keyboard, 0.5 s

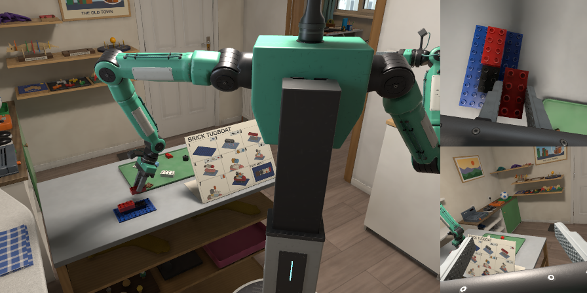R 616 304 1350, -86 7 50, 50 2 86, 110. L -362 816 1212, -40 89 -24, -52 0 85, 30. Base. Camera 1700, -1 46 89, 100 1 0

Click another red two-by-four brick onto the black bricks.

L> d18 f4 s30 x30
